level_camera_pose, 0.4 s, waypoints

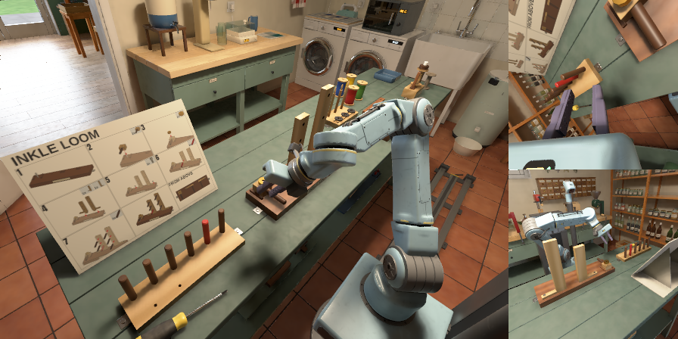R 66 455 452, -58 80 14, 80 54 25, 29. Camera 601, 3 65 76, 100 -5 0
R517614363442580514580554525029

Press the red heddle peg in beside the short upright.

R503616354435574516562541567029
